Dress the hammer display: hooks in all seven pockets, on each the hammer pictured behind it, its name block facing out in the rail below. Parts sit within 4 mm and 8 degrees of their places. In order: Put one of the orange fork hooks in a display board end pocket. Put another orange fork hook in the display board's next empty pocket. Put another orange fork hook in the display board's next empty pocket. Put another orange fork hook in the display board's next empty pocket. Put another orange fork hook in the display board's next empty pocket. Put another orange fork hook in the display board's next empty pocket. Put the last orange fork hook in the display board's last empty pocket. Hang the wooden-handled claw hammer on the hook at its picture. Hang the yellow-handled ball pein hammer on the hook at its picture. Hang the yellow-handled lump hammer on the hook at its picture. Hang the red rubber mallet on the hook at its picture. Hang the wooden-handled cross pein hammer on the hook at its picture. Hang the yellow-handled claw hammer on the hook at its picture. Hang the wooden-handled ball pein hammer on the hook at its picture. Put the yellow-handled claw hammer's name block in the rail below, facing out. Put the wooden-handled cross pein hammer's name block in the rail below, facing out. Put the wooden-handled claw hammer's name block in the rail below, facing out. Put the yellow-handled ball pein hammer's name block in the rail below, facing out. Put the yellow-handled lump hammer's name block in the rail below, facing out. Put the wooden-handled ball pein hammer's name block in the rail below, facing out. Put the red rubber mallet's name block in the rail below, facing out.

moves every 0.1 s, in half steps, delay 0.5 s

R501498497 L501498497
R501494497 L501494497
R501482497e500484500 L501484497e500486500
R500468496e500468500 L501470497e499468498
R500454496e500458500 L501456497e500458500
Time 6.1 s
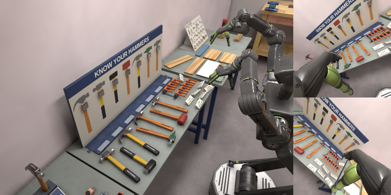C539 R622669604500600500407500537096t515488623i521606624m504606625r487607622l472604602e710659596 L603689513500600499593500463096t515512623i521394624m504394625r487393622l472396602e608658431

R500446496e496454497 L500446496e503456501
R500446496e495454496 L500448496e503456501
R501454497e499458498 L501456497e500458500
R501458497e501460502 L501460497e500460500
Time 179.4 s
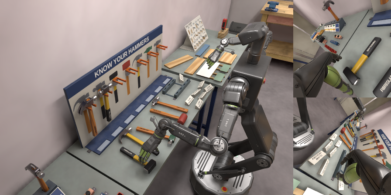C539 R629747658471594519446500416017t515525624i516569625m506544575r490540566l479539560e720680648 L497772451502600496581501559096t515512623i521394624m504394625r488393621l473398603e584732433

L502510499e503498496
L502504499
hold
hold
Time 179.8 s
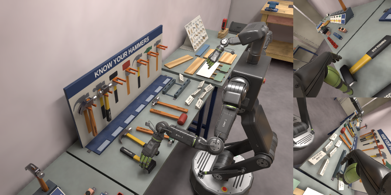C539 R629747658471594519446500416017t515525624i516569625m506544575r490540566l479539560e720680648 L496780451502600497572501569096t515512623i521394624m504394625r488393621l473398603e583736437

L499510498
L496522497501502502500
L497530499
L499528498
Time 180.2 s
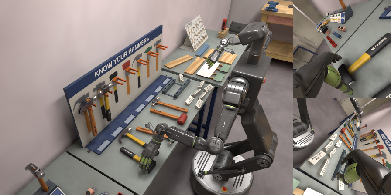C539 R629747658471594519446500416017t515525624i516569625m506544575r490540566l479539560e720680648 L496782451502600497572501569096t515512623i521394624m504394625r488393621l473398603e583736437

L500528500
L500528500
L500526500
L503524501
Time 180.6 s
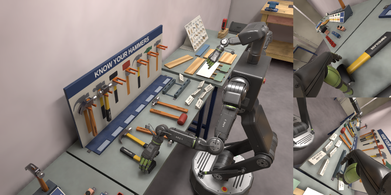C539 R629747658471594519446500416017t515525624i516569625m506544575r490540566l479539560e720680648 L496786450501600497573501569096t515512623i521394624m504394625r488393621l473398603e584737438

L503514501
hold
hold
hold
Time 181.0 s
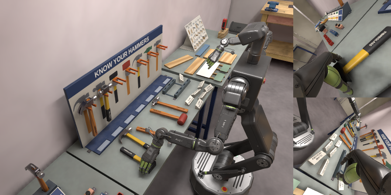C539 R629747658471594519446500416017t515525624i516569625m506544575r490540566l479539560e720680648 L495792450501600497573501569096t515512623i521394624m504394625r488393621l473398603e584739439

hold
Lt500495502i500505502m500505500r500505500l500505503
hold
Lt499500500m500505500r500505500l500505502
Lt500501500i500504500m500505500r500505500l500505502
Li500504500m500505500r500505500l500505502
Lm499505500r500505500l499499500
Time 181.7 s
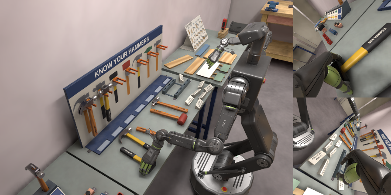C539 R629747658471594519446500416017t515525624i516569625m506544575r490540566l479539560e720680648 L496794450501600497573501569096t515512623i521395625m504395625r488394622l473399604e585740440

Li500503500m499505500r500505500
Li500504500m500505500r500505500
Lm501500500r500505500
Li500503500r500505500
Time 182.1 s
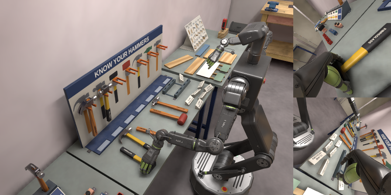C539 R629747658471594519446500416017t515525624i516569625m506544575r490540566l479539560e720680648 L496794450501600497573501568095t515512623i521402626m505402625r488402621l473408608e585740440

Li500503500r499500500
Li500503500
Li500503500m499500500
Li500503500
Li500503500r501501500
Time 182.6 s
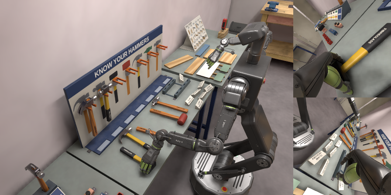C539 R629747658471594519446500416017t515525624i516569625m506544575r490540566l479539560e720680648 L495794450501600497573501569091t515512623i521408626m505404625r487408621l472406607e585740440

Li500503500
Li500503500
Li500503500
Li500504500
hold
Li500504500
Li500504500
Li500504500
Li500505500
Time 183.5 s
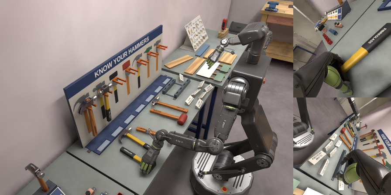C539 R629747658471594519446500416017t515525624i516569625m506544575r490540566l479539560e720680648 L496794450501600497573501568087t515512623i521415626m504404625r488407621l472406607e585740440

Li500505500
Li500506500
Li500506500
Li500507500
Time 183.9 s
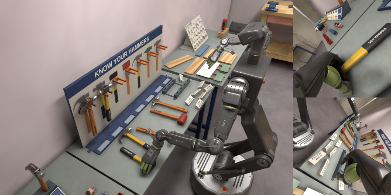C539 R629747658471594519446500416017t515525624i516569625m506544575r490540566l479539560e720680648 L496794450501600497573501568085t515512623i521420626m504404625r488407621l472406607e585740440

Li500507499
Li500508499
Li500507499
Li500506500
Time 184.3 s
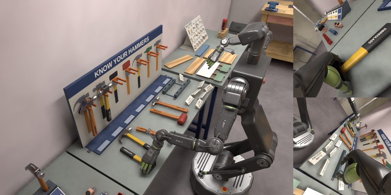C539 R629747658471594519446500416017t515525624i516569625m506544575r490540566l479539560e720680648 L496794450501600497573501568082t515512623i521425626m504404625r488407621l472406607e585740440

Li500506500
Li500507500
Li500508499
Li500509499
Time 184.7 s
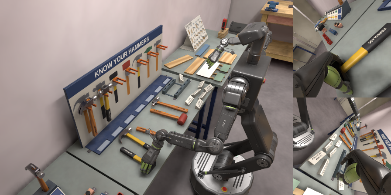C539 R629747658471594519446500416017t515525624i516569625m506544575r490540566l479539560e720680648 L495794450501600497573501568079t515512623i521432626m504404625r488407621l472406607e585740440

Lt500490503i499507498m500501500l500501500
Lt500477504i499512496m500505500r500503500
Lt500466504i498518493m501508500r500504500l500502501
Lt500464503i499521492m501509500r500506500l500503501
